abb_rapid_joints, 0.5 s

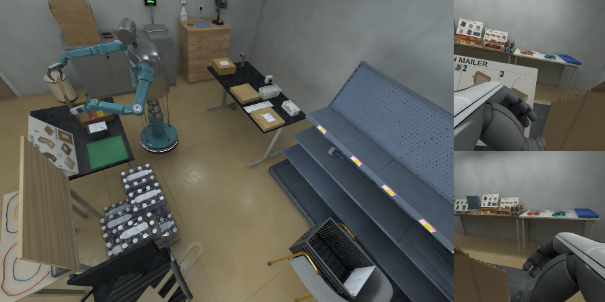R joints 69 36 -57 59 94 -37 18, 693 -203 1031, 13 70 -70, 99 -6 12, 34, tips 15 22 125, 21 71 125, 4 71 125. L joints 42 47 -36 93 61 -39 61, 610 227 1010, 24 -75 -62, -95 -30 0, 27, tips 15 -27 123, 21 -68 125, 4 -69 125. Torso joints 350. Base. Camera 312 1677 2104, -42 -46 -78, -85 50 16
T_ROB_R: MoveAbsJ [68.6,36.0,-57.1,59.1,94.2,-37.1,17.6], vmax, fine, tool0;
T_ROB_R: g_MoveTo 33.7;
T_ROB_R: Set_thumb [15.0,22.4,124.5];
T_ROB_R: Set_index [20.8,71.3,125.0];
T_ROB_R: Set_middle [3.9,70.9,125.0];
T_ROB_L: MoveAbsJ [42.3,47.4,-36.4,92.7,60.6,-38.9,60.8], vmax, fine, tool0;
T_ROB_L: g_MoveTo 27.3;
T_ROB_L: Set_thumb [15.4,-26.5,123.4];
T_ROB_L: Set_index [20.9,-68.3,124.9];
T_ROB_L: Set_middle [4.3,-69.4,124.7];
Set_torso [349.9];
Set_base [0.0,0.0,0.0];

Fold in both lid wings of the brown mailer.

T_ROB_R: MoveAbsJ [69.0,30.6,-52.0,45.8,104.3,-45.7,7.9], vmax, fine, tool0;
T_ROB_R: g_MoveTo 34.1;
T_ROB_R: Set_thumb [14.7,22.5,123.8];
T_ROB_R: Set_index [20.8,71.5,125.0];
T_ROB_R: Set_middle [3.9,71.0,124.9];
T_ROB_L: MoveAbsJ [46.3,45.4,-36.8,87.4,63.9,-40.2,57.1], vmax, fine, tool0;
T_ROB_L: g_MoveTo 34.0;
T_ROB_L: Set_thumb [15.1,-22.0,124.3];
T_ROB_L: Set_index [20.9,-70.8,125.4];
T_ROB_L: Set_middle [4.3,-70.8,125.1];
Set_base [0.1,0.3,0.0];
